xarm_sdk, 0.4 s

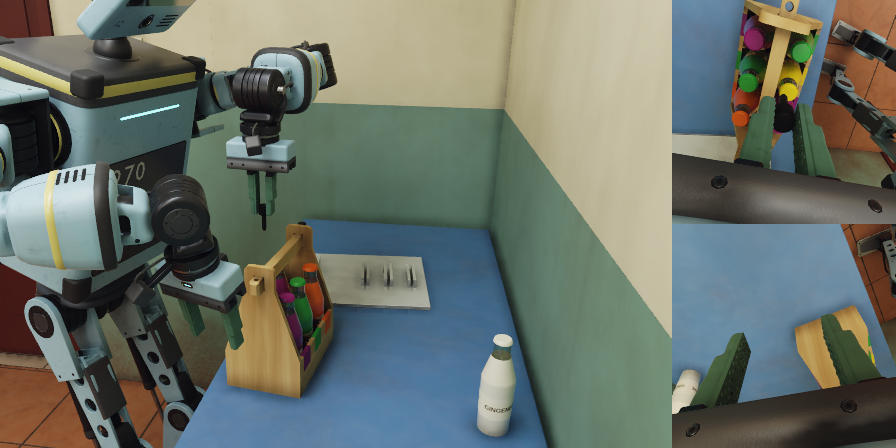R 462 -308 252, 2 25 -97, -100 10 0, 60. L 395 -47 350, 0 0 -100, -99 -15 0, 16. Base. Camera 902 -921 697, -36 86 -35, 92 39 1
right.set_servo_cartesian([462.0, -308.1, 252.5, 179.8, 14.5, -95.7])
right.set_gripper_position(465)
left.set_servo_cartesian([394.6, -47.2, 350.4, 179.9, 0.3, -81.2])
left.set_gripper_position(127)
base.move(0.0, 0.0, 0.0)

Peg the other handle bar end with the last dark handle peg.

right.set_servo_cartesian([462.1, -308.1, 252.3, 179.8, 14.5, -95.7])
left.set_servo_cartesian([414.8, -115.1, 307.2, 179.9, -0.1, -82.6])
left.set_gripper_position(3)
base.move(0.0, -0.1, 0.0)
